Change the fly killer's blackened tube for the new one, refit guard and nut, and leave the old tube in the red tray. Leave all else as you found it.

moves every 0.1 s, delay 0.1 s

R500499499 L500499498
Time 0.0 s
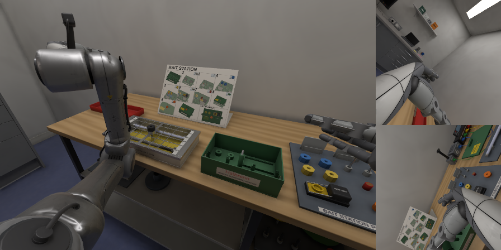C530 R570541320450501586578544545104t509490633i525612635m507613635r489613631e648563245 L425514385514502599599508486104t509510633i525388635m506387635r489387631e442599354 E530530

R500498499 L500498498
R500496498e500498499 L500495499e501498499
R500492498e500495499 L500492499e501495499
R500489499e500491499 L500488498e500492499
R500486499e500488499 L499485498e500488499
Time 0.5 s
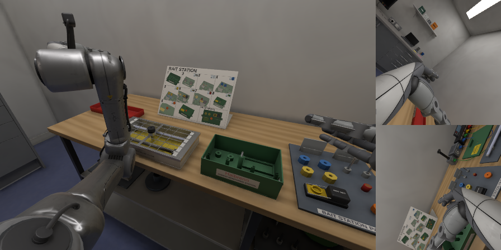C530 R570541320450501586578544545104t509490633i525612635m507613635r489613631e648564245 L425514385514502599599508486104t509510633i525388635m506387635r489387631e442599354 E530530

R500482499e500484499 L499482499e501485499
R499479498e500481500 L500479499e501482499
R499476498e500479500 L500476498e501479500
R500473499e500477500 L500473498e501475501
R500472499e500476500 L500472498e501474502
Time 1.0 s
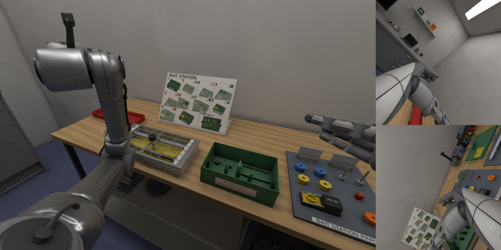C530 R570541320450501586578544545104t509490633i525612635m507613635r489613631e648564245 L425513385514502599599508486104t509510633i525388635m506387635r489387631e442600354 E530530

R500474499e500477500 L500474499e501476501
R500477498e500480499 L500477499e501480500
R500479498e500482499 L500479499e501482499
R500479499e500481499 L500478498e501481499
R500477499e500479499 L500476498e501479500
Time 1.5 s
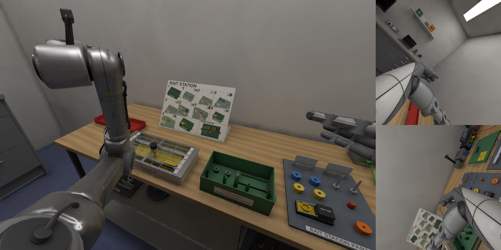C530 R570540320450501586578544545104t509490633i525612635m507613635r489613631e648563246 L425512385514502599599508486104t509510633i525388635m506387635r489387631e442598355 E530530

R500478498e500480499 L500477498e501480499
R500478498e500480499 L500478498e501481499
R500477499e500480499 L500477499e501480499
R500476499e500479500 L500476499e501479500
R500478499e500480500 L500477498e501480500
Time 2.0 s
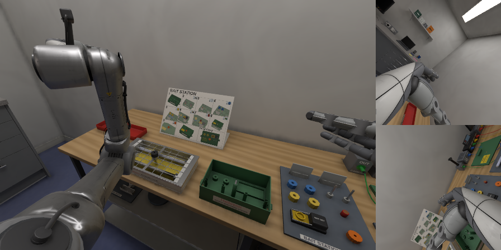C530 R570540320450501586578544545104t509490633i525612635m507613635r489613631e648563245 L425512385514502599599508486104t509510633i525388635m506387635r489387631e442598355 E530530

R500479498e500481499 L500479498e501482499
R500478498e500481499 L500478498e501481499
R500478498e500481499 L500478498e501481499
R500477499e500480500 L500477498e501480500
R499478499e500480500 L500478499e501481500
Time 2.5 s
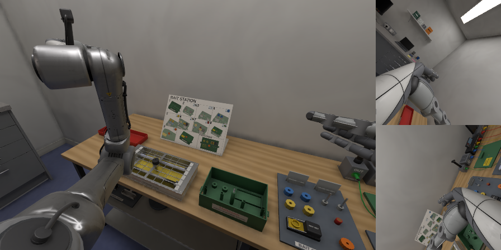C530 R570540320450501586578544545104t509490633i525612635m507613635r489613631e648563245 L425512385514502599599508486104t509510633i525388635m506387635r489387631e442598355 E530530

R499479499e500482499 L500479499e501482499
R500478498e500481499 L500478498e501481499
R500477498e500480499 L500476498e501479500
R500478498e500481499 L500477498e500481499
R500479499e500481499 L500478498e500482499
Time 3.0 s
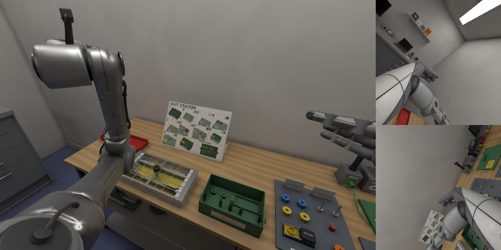C530 R569539320450501586578544545104t509490633i525612635m507613635r489613631e647563246 L425512385514502599599508486104t509510633i525388635m506387635r489387631e442598355 E530530

R500478499e500481499 L500478499e501481499
R500477498e500480499 L500477499e502480500
R500477498e500480499 L500477498e501480500
R500479498e500481499 L500478498e501482499
R500477498e500480499 L499477498e501481499
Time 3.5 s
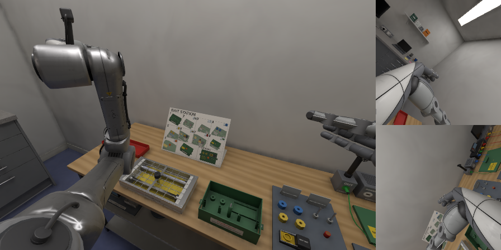C530 R570540320450501586578544545104t509490633i525612635m507613635r489613631e647563245 L425512385514502599599508486104t509510633i525388635m506387635r489387631e442598355 E530530

R500476498e500479499 L499477498e501480499
R499477499e500479499 L500477498e501480499
R499477499e500480499 L500476498e501479500
R500477498e500480499 L500476498e501480500
R500479498e501482498 L500479498e501483498
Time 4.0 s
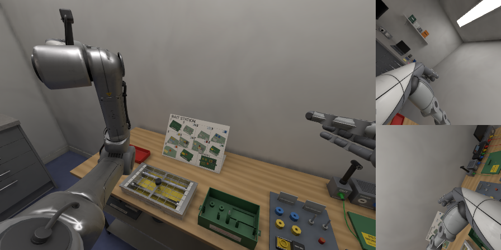C530 R569540320450501586578544545104t509490633i525612635m507613635r489613631e647563245 L425512385514502599599508486104t509510633i525388635m506387635r489387631e442598354 E530530

R500483498e501484498 L500483498e501487496
R500486498e501488498 L500486498e500490497
R500490498e500492499 L500489498e500493499
R500493499e500496499 L500492499e501495500
hold
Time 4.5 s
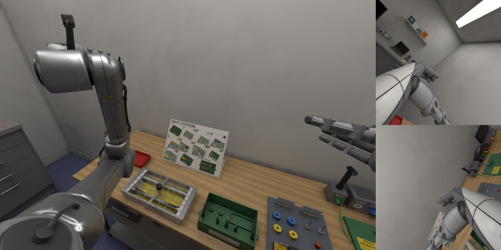C530 R570542320450501586578544545104t509490633i525612635m507613635r489613631e648564245 L425514385514502599599508486104t509510633i525388635m506387635r489387631e442600354 E530530

hold
hold
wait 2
E493500
E474502
E445503
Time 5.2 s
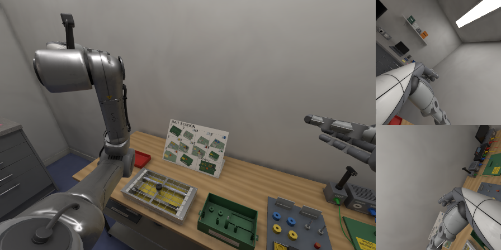C530 R569541321449501586578544545104t509490633i525612635m507613635r489613631e648563246 L424514384513502599599508487104t509510633i525388635m506387635r489387631e442599353 E530530

E412505
E383507
R500499498 E360509
E347510
L501499498 E343510
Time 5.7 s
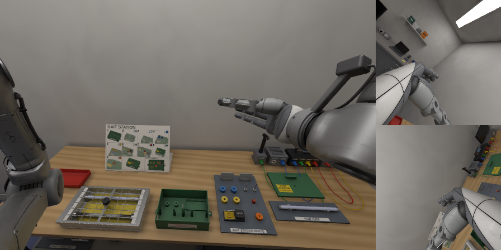C531 R521541341416501554549544575104t509490633i525612635m507613635r489613631e625563309 L363513333467502595594508532104t509510633i525388635m506387635r489387631e393598312 E503531

E351509
E369508
E395506
E428504
hold
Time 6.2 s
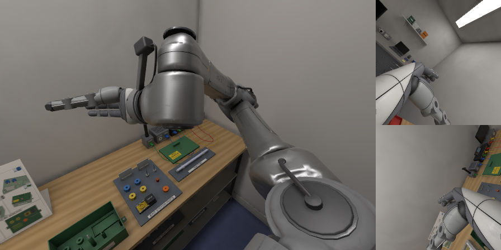C534 R440540323402501481484544588104t509490633i525612635m507613635r489613631e537562372 L332512208411502546546508589104t509510633i525388635m506387635r489387631e367598214 E459534

hold
hold
hold
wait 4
Rr500493501
Rr499465497
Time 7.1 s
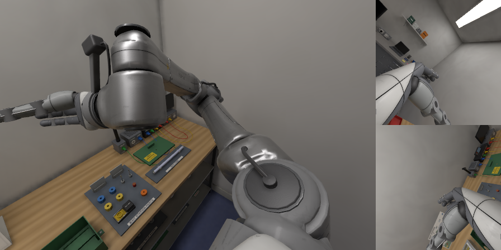C534 R428540313405501468472544585104t509490633i525612635m507613635r489613631e518562375 L336512185406502533533508594104t509510633i525388635m506387635r489387631e370597195 E451534

Ri501500500r500435471
Rr500441448
Rr502468445
Rr501493466
Rr500501489
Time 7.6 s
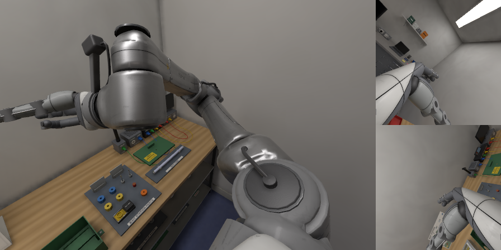C534 R428540313405501468472544585104t509490633i526612635m507613635r489544584e518562375 L336512185406502533533508594104t509510633i525388635m506387635r489387631e370597195 E451534

Rr501500497
R503502502499500498500t501505501i500496501m500497500
R505508507497499493500t501508501i500493501m500493500
R509517515491499487500t502511500i500490500m500490500
R512526523483499480500t502511500i500490500m500489500
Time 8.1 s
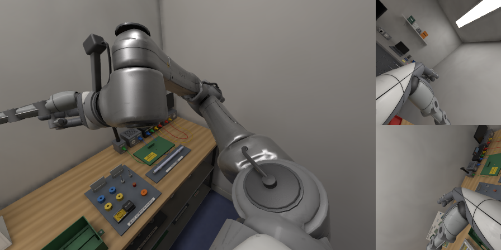C534 R429542315406505468473547584098t509494634i526608636m507610635r490544572e520562375 L336512185406502533533508594104t509510633i525388635m506387635r489387631e370597195 E451534

R515533529473499476500t502510500i500491499m500489500
R517537533463499475500t502509500i500491500m500489500
R518538534456501478500t502510500i500490500m500489500e533543494
R518538533452503482500t502511500i500489500m500489500e532552490
R517536532450506486500t502510500i500489500m500489500e530556485
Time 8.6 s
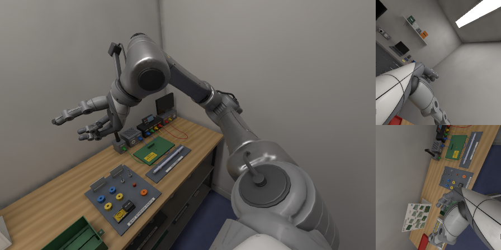C534 R436560330412522458501590544066t512510634i526593636m506592635r490544572e537576375 L336512185406502533534508594104t509510633i525388635m506387635r489387631e370597195 E451534

R517535531449509490500t502510500i500489500m500489500
R516535530449511494500t501509500i500489500m500489500
R516535530449514497500t501509500i500495500m500495500
R516535530449516499500t500502500i500495500m500495500
R515535530451518501500t500502500i500497500
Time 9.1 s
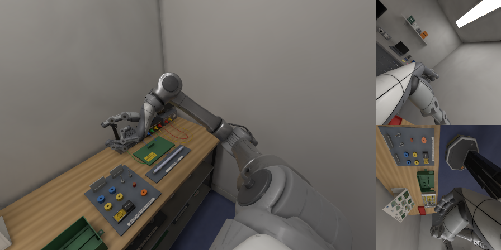C534 R445578347407496463516586451035t514525634i526576636m506576635r490544572e554606363 L336512185406502533534508594104t509510633i525388635m506387635r489387631e370597195 E451534

R514535531451520503500i500498500m500499500
R514535532452521504500t500506499i500497499m500497499r500500498e512555445
R514535533453523505500t500501500i500499500m500499500r499500500
R513535533454524505500t500501500i500498500
R513535534456523504500t500505499i500497499m500497499r500500499
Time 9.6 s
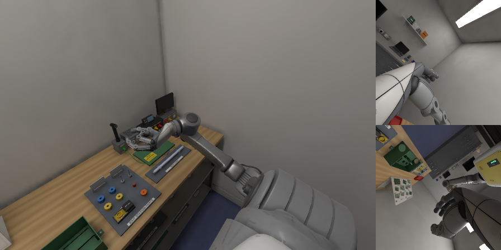C534 R452596367403480513484513402027t515529634i526572635m506573635r489544571e564634336 L336512185406502533533508594104t509510633i525388635m506387635r489387631e370597195 E451534

R513534534460522502500t500500501i500501500m501500500r501500500
R513534535463521500500m500501500
R513534534467519498500m500502501r500500501
R513534535469517496500t500499500
R513534535470516494500
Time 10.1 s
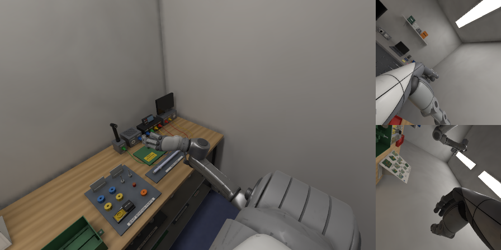C534 R460617389418506557449447432028t515528635i526573635m507573635r490544571e567645316 L336512185406502533533508594104t509510633i525388635m506387635r489387631e370597196 E451534

R513534535472515493500
R514535534473513492500
R514535534473512492500
R514535534474512492500
R514536534473513492500
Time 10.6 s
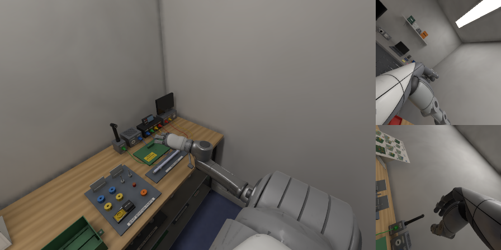C534 R469639409437548561430431482029t515528634i526573635m507573636r489544571e576639323 L336512185406502533533508594104t509510633i525388635m506387635r489387631e370597195 E451534

R515537533472513493500
R515536532473514496500
R514534531474514498500
R512528527477513499500
R509520520483510500500
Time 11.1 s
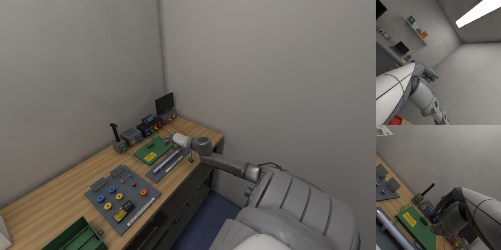C534 R478662426455580540426442533029t515528634i526573635m507573636r489544571e580623340 L336512185406502533533508594104t509510633i525388635m506387635r489387631e370597195 E451534

R506512511489506500500
R502504504495503499500
R500498500
hold
hold
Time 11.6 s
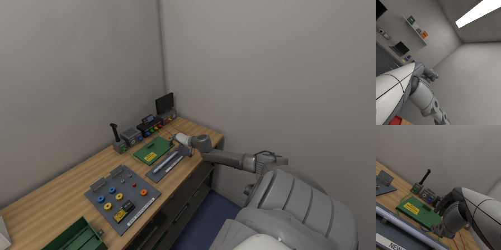C534 R481669432460587529430450551029t515528634i526573635m507573636r489544571e579617346 L336512185406502533533508594104t509510633i525388635m506387635r489387631e370597195 E451534

hold
hold
R500498498
hold
R500498498
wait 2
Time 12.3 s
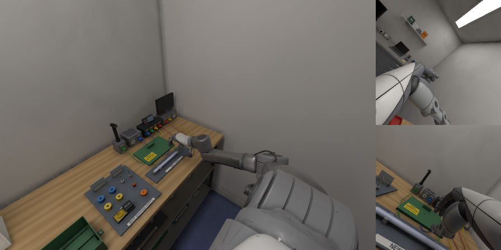C534 R481669431460587529430450551029t515528634i526573635m507573636r489544571e579616346 L336512185406502533533508594104t509510633i525388635m506387635r489387631e370597195 E451534

R500509500
R500519501
R499527501
R498530502
R498527501500501500500
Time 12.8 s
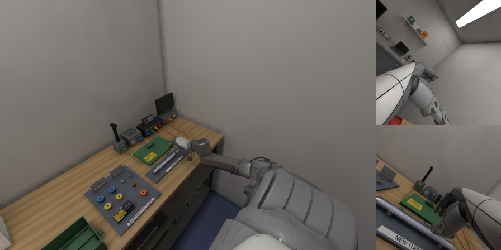C534 R481678432460587529430450551029t515528634i526573635m507573636r489544571e574622344 L336512185406502533533508594104t509510633i525388635m506387635r489387631e370597195 E451534

R499519500
R501509499
R501502499
hold
R500499499
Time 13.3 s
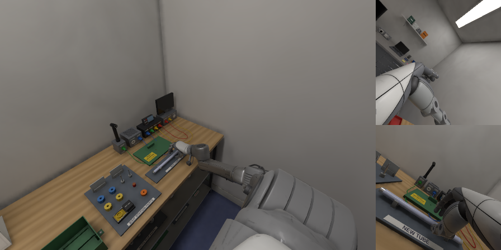C534 R480685433460587529430450552029t515528634i526573635m507573636r489544571e568629341 L336512185406502533533508594104t509510633i525388635m506387635r489387631e370597195 E451534

R499500500t500502500i500498500m500498500
R496507502t501506500i500495500m500495500e484509498
R493513504m500495500e475512497
R493515505t501505500i500495500m500495500e475509498
R495510504t501504500i500495500m500495500e481505500
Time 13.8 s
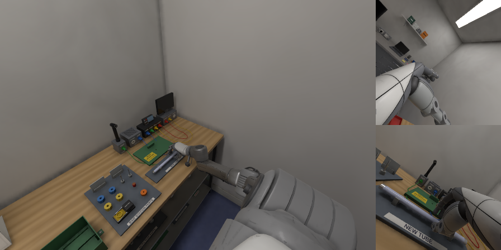C534 R478689434460587529430450552019t516533634i526569635m507569636r489544571e562632340 L336512185406502533533508594104t509510633i525388635m506387635r489387631e370597195 E451534

R498505501t501504500i500495500m500495500e489503500
Rt501504500i500495500m500494500e495501500
Rt500502499i500499499m500499499
Rt501507498i499497499m500497498r500500499
R500500499t501512496i499496498m500495497r500500497
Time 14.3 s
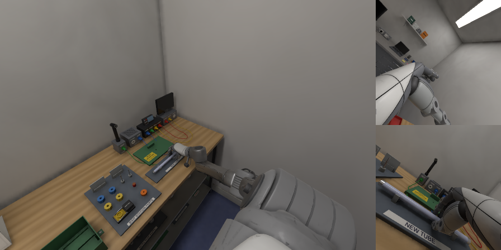C534 R477691435460587530430450552013t516535635i526565635m507565636r489544571e558633340 L336512185406502533533508594104t509510633i525388635m506387635r489387631e370597195 E451534

R500498499t501513495i499494498
R500492499t501513496m500494497r500500497
R500484498t501512496r500500497
R500474497t501512496r500500497
R499465494t501512497m499494498r500500497
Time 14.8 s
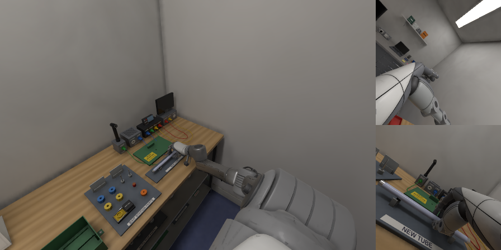C534 R477687435460587530430450552011t516537634i526564635m507564635r489544567e560632341 L336512185406502533533508594104t509510633i525388635m506387635r489387631e370597195 E451534

R497457492501500501500t501512497r500501497
R494453487t501512497r500501497
R490455479500499501500t501512496r500501497
R486461471501498502500t501512496r500501497
R482472463502498503500t501512496i499494498
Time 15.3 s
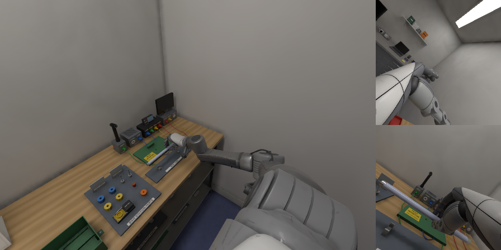C534 R473665428459586531431449551010t516538634i526564635m507564635r489545562e576616348 L336512185406502533533508594104t509510633i525388635m506387635r489387631e370597195 E451534

R479483457502498504500t501511496r500501499
R477491454502497504500t501511496
R477496453503497504500t500512496
R477498454503498504500t500512497
R477498454502498504500t500512497
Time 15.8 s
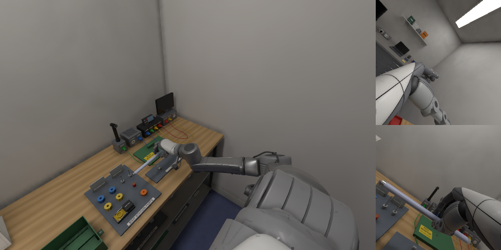C534 R461658405453582533433442546010t516537634i526564635m507564635r489546561e582616345 L336512185406502533533508594104t509510633i525388635m506387635r489387631e370597195 E451534

R476497453502497504500t500512497
R477497454503497505500t500512496e490522484
R477498454503497505500t500512496e489522484
R478498455502498504500t500512496e488522484
R483498464501498503500t500512496e489518487
